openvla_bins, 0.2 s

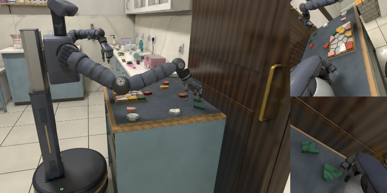R 272 9 1149, 0 93 36, 99 -4 10, 38, tips 15 10 125, 15 83 126, 6 43 74, -10 40 66, -22 39 60. L -299 -274 1563, -1 93 36, -61 -29 73, 40, tips 15 -9 125, 15 -85 126, 7 -44 74, -10 -41 66, -21 -39 60. Base. Camera 1334, 1 -93 -36

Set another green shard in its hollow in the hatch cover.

145 136 138 128 134 131 101 128 128 128 128 128 128 128 128 128 128 128 128 128 128 128 128 128 128 128 128 128 106 128 128 128 128 128 128 128 128 128 128 128 128 128 128 128 128 128 128
